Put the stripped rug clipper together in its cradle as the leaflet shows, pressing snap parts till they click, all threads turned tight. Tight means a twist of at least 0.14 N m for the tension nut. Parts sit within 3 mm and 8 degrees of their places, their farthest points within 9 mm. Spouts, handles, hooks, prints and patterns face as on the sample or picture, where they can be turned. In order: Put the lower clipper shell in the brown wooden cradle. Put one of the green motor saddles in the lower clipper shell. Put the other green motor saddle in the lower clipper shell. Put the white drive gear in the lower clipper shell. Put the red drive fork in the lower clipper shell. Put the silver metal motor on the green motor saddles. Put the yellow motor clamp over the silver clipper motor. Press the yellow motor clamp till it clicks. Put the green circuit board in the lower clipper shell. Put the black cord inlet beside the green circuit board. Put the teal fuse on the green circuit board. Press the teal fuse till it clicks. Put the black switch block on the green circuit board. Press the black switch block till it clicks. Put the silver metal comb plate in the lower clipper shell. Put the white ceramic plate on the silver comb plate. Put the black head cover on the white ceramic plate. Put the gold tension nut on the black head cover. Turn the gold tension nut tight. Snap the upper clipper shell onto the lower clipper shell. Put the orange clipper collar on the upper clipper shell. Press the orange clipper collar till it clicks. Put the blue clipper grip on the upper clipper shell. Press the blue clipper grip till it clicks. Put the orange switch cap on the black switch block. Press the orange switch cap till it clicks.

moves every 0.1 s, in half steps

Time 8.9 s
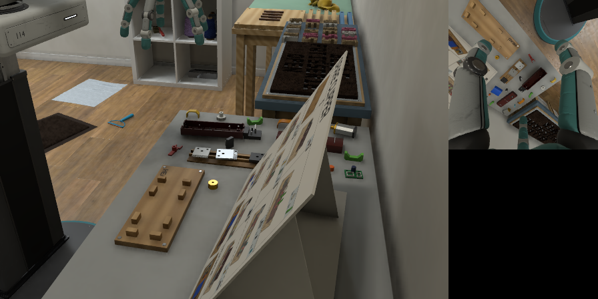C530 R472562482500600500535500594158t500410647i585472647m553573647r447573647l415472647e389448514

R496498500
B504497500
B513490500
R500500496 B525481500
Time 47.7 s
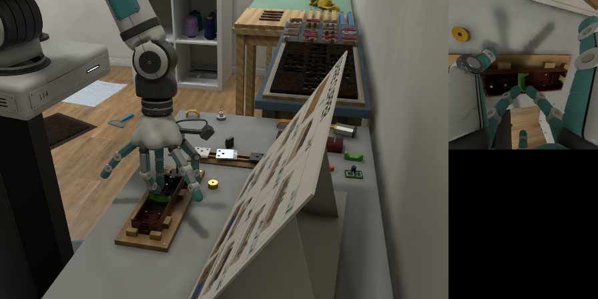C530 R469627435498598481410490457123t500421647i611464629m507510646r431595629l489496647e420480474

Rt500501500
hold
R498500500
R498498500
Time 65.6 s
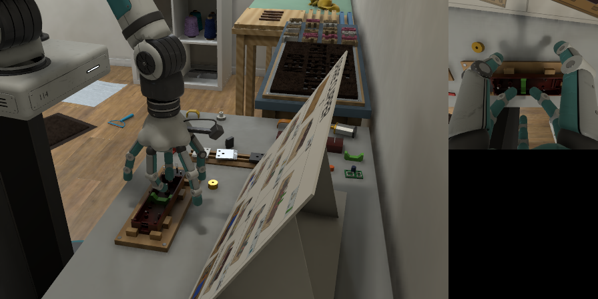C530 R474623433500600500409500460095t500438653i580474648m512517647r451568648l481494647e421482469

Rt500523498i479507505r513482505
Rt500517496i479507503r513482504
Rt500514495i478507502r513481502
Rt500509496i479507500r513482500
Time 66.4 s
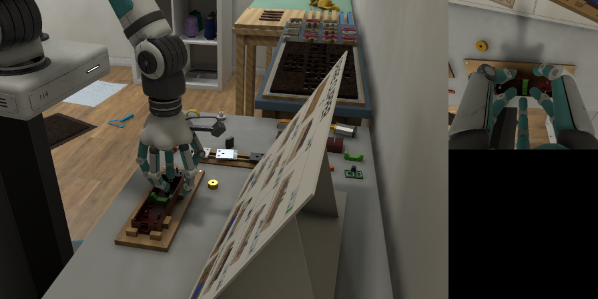C530 R476623435501600500413500451042t500464647i539487649m512517647r482525649l481494647e421482470

R525498546496442494500i495502497r512484492
R530498558494428494500r512484491
R533498563495422492500r511485489
R533498563495420492500r510486488
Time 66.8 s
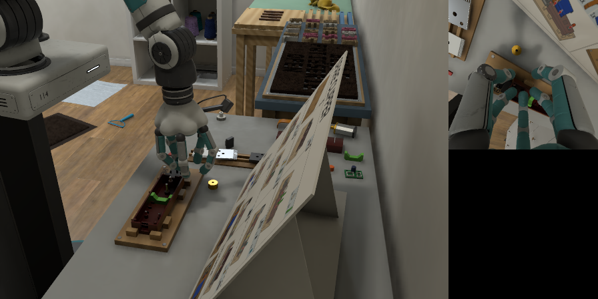C530 R483623448507600497450501413027t500464647i535489647m512517647r496506638l481494647e422481475

R533500563492422493500r510487487
R533500563490422493500r509488486
R533498563490422495500r508489485
R534498561488422495500r507489484
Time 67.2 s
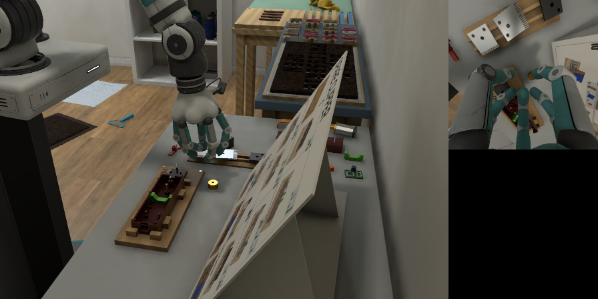C530 R491623461512599495507494400029t500464647i535489647m512517647r507491621l481494647e423480481

R534498561488422495500r506491484
R534498561486422495500r505492484
R534498561486422495500r504495487
R533500563484422495500r502498489
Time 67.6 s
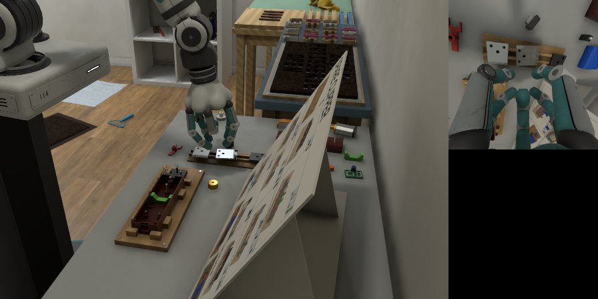C530 R499623475519598494560484422036t500464647i535489647m512517647r513482603l481494647e425481487

R533500563482422497500r501500492
R533498563482424497500r500501493
R534498561480424497500r499501494
R534498561480424499500
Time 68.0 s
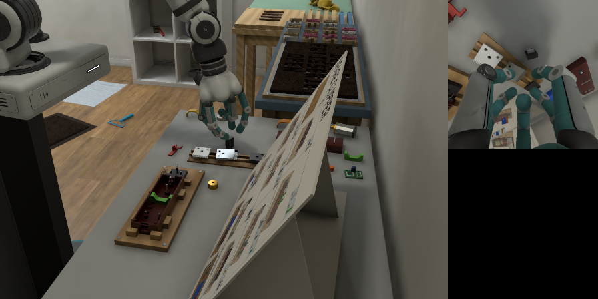C530 R507624489525596492592474471036t500464647i535489647m512517647r513483594l481494647e428482493

R534498559478424498500
R534498553478424498500
R537498543476424498500
R540500531474426498500
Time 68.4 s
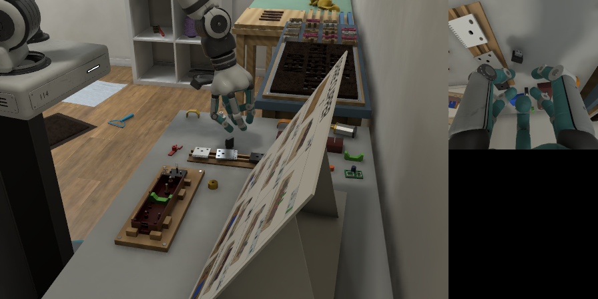C530 R515624499531595490592474530036t500464647i535489647m512517647r512483593l481494647e432484498

R545500521474426498500
R547502510472426500500
R550500498470426500500
R551502490470428500500
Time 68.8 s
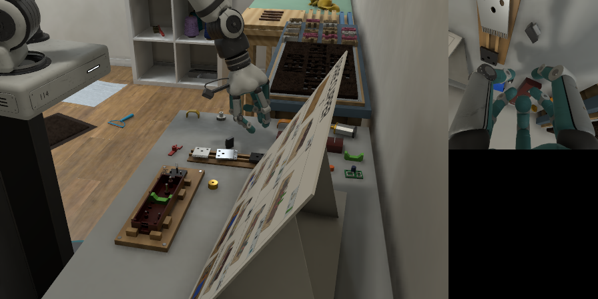C530 R526624501536593489561486578036t500464647i535489647m512517647r512483593l481494647e437488500

R551502484470428500500
R554502480468428500500
R554502480466428499500
R554500480464428499500
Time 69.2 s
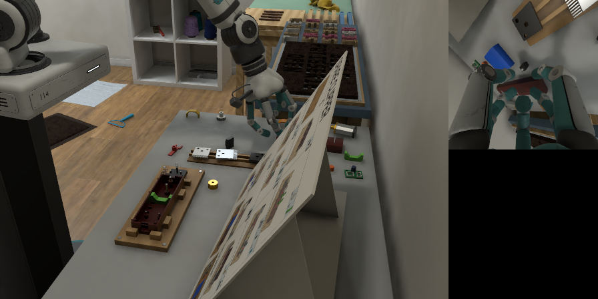C530 R538625497542590488511508599036t500464647i535489647m512517647r512483593l481494647e443493499

R554500480464428501500
R553502482462430501500
R554502480462430501500
R554500480460432501500
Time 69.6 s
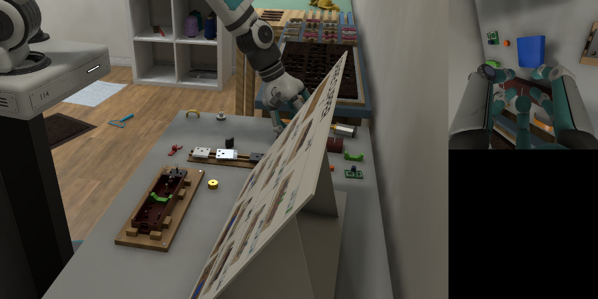C530 R551626493548587486460535585036t500464647i535489647m512517647r512483593l481494647e448498498

R552500480460432501500
R551502482458432503500
R554502480458434503500
R556502480456434503500
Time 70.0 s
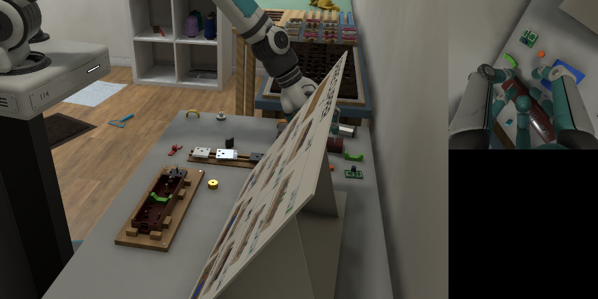C530 R563627489553584485427554541036t500464647i535489647m512517647r512483593l481494647e454505496

R554502480456434503500
R553500482454434503500
R553500482454436503500
R551502482456440503500
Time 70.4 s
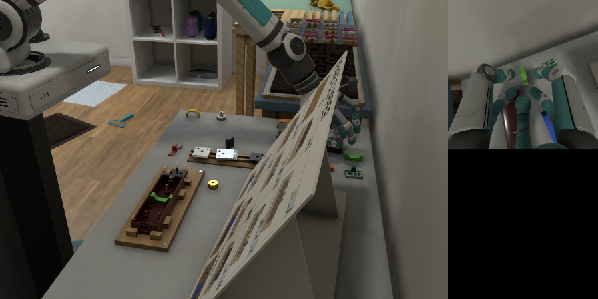C530 R575628485558580484419556483036t500464647i535489647m512517647r512483593l481494647e459512495

R537508485466454501500
R523512490476470500500
R508508495488486499500
R502500498
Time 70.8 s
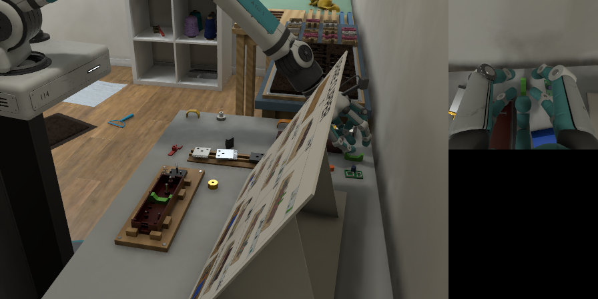C530 R580630484561578483424551460036t500464647i535489647m512517647r512483593l481494647e462518494

R498498498500500500500
hold
R496498500
hold
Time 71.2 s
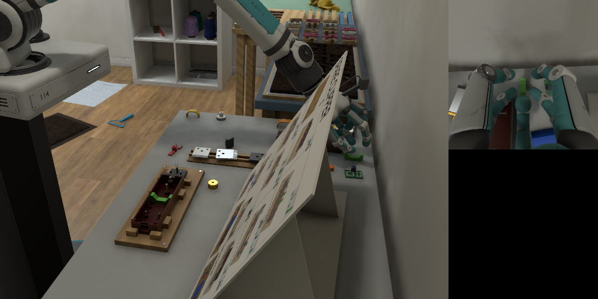C530 R580630484561578483424551460036t500464647i535489647m512517647r512483593l481494647e462518494

hold
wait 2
R506510496
R515522493
R517526493
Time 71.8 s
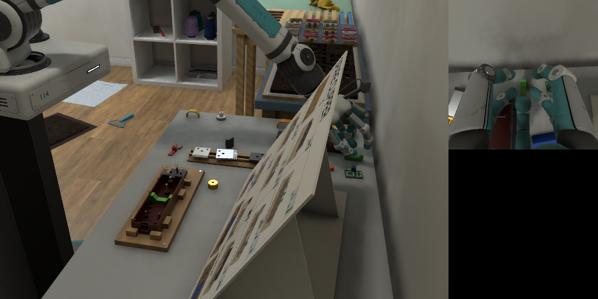C530 R582633483561578483424551460036t500464647i535489647m512517647r512483593l481494647e463521494

R516520495
R512516495
R508512497
R504506498
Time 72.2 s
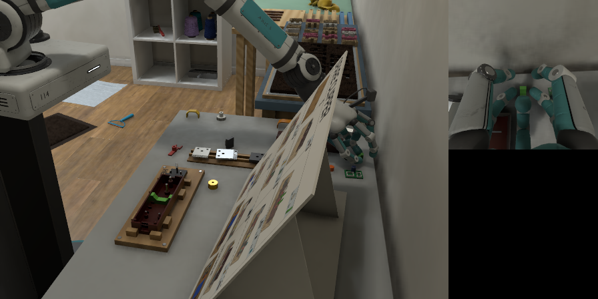C530 R585637482561578483424551460036t500464647i535489647m512517647r512483593l481494647e466526493

hold
hold
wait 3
R498496498
hold
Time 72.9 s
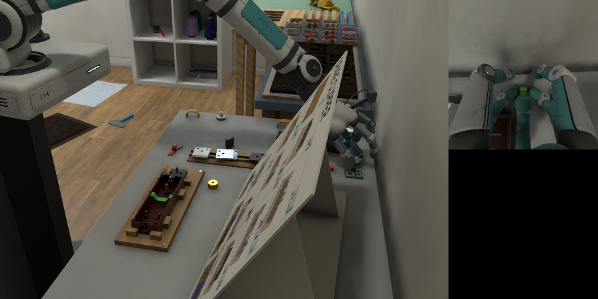C530 R585638482561578483424551460036t500464647i535489647m512517647r512483593l481494647e466527493

R498496498
R498496500
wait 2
Rm499498500l502501500
hold
Rl502501500
Rm498498500l502500500
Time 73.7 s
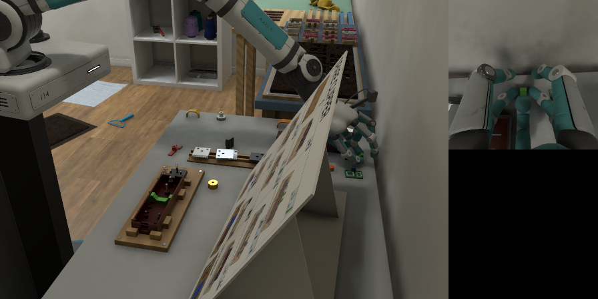C530 R586637482561578483424551460034t500464647i535489647m511515647r512483593l482495647e466527493

Rl502500500
Rm498498500l502500500
Rm499498500l502501500
Rm499498500l502501500
Rm499498500l502501500
Rm498498500l502501500
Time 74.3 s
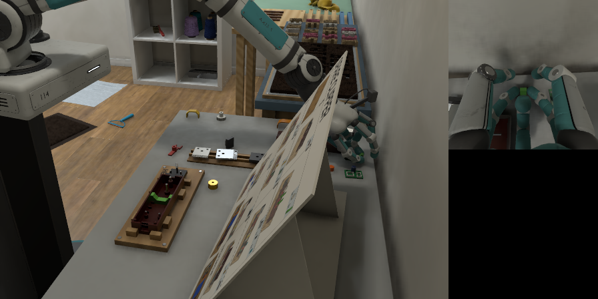C530 R586637482561578483424551460032t500464647i535489647m509512647r512483593l485495647e466527493

Rm498498499l502501500
Rl502501500
R496494500m499498499l502501500
R492474501m498497499l503500500
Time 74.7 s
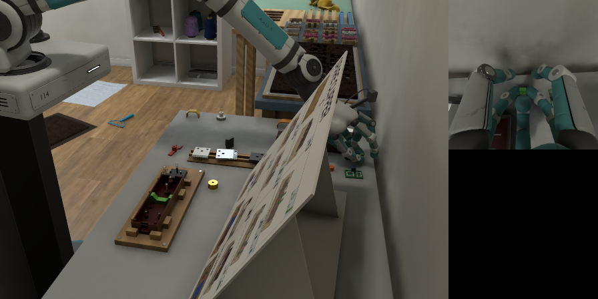C530 R585637482561578483424551460031t500464647i535489647m508511647r512483593l486496647e466527493

R483454511
R453454535l504501499
R424466556l505502498
R409480565m497498499l504503498
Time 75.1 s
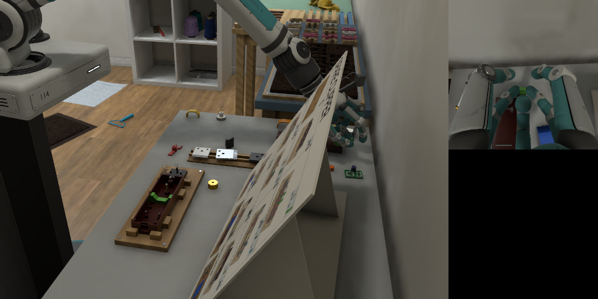C530 R577629489561578483424551460030t500464647i535489647m508510647r512483593l488495648e460514497

R409490565m496498498l502503498
R407498567
R400500571
R396500574
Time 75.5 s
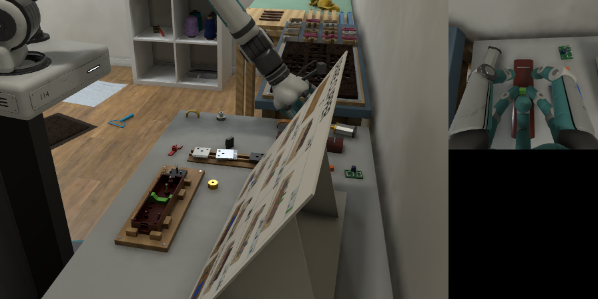C530 R557628504561577483424551460030t500464647i535489647m507510647r512483593l487496648e451503504

R398500575
R402502571
R407506567
R430518549
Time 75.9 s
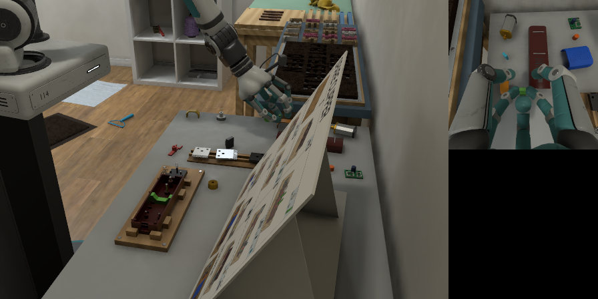C530 R536628520561577483424551460030t500464647i535489647m507510647r512483593l487496648e443495513

R464532523
R488530505
hold
R498500498
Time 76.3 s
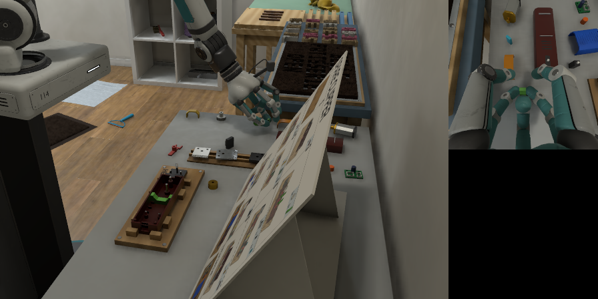C530 R532634523561578483424551460030t500464647i535489647m507510647r512483593l487496648e444497516

hold
hold
hold
R498504498506498504500
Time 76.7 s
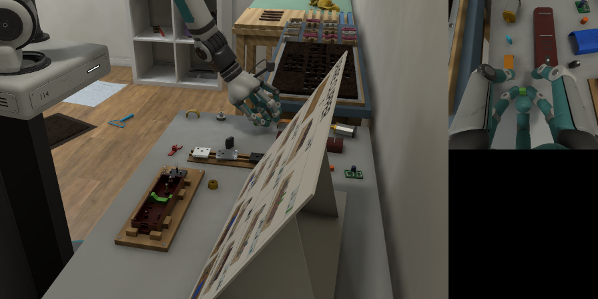C530 R532634523560578484424551460030t500464647i535489647m507510647r512483593l487496648e444497516

R498508498509496509500
R496508498509496509500
R496508498506496504500
R498508498
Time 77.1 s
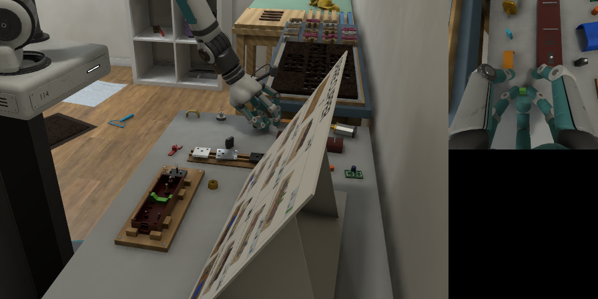C530 R531636523557582490422549460030t500464647i535489647m507510647r512483593l487496648e445498514

R498508500
R498504500
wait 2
Rm501502500l498499500
hold
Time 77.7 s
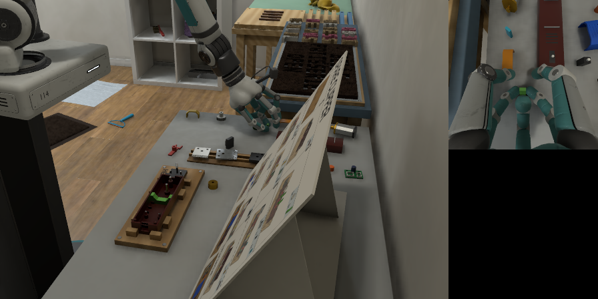C530 R531637523557582490422549460031t500464647i535489647m508511647r512483593l486495648e446499514

Rm501502500l498499500
Rm502502500l498500500
Rl498499500
Rm502502500l498499500
Rl498499500
Rm502502500l498499500
Rl498499500
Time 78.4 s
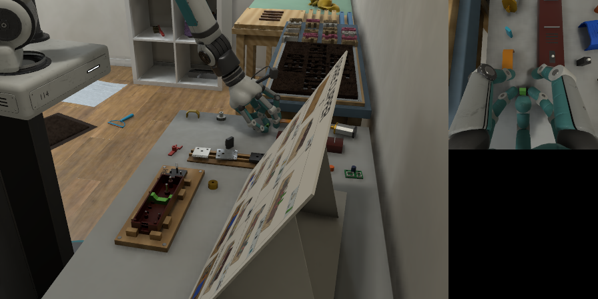C530 R531637523557582490422549460034t500464647i535489647m511514647r512483593l482494647e446499514

Rm502502500l498499500
Rm501502500l498500500
Rm501502500l498500500
R498494500502502500500m502502500l498500499
R498474500504506500500
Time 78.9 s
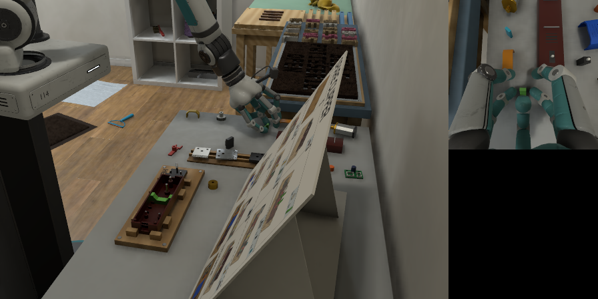C530 R531637523556582490422549462036t500464647i535489647m513517647r512483593l480494647e446498514

R496454500510514501500
R494458500522532504500m500501500
R494476498534550507500
R496490500540560507500
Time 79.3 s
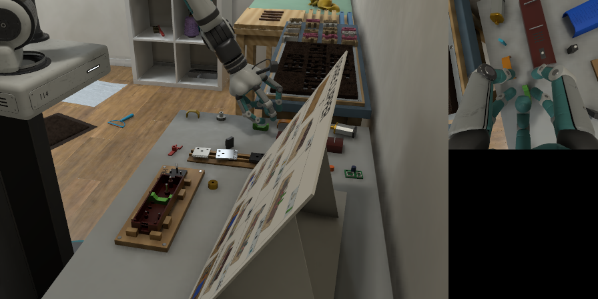C530 R531630523551585491414551494037t500464647i535489647m513518647r512483593l479493646e441494512

R496494500540564507500
R496496500538566507500
R494498500535568509500
R494498500535570509500
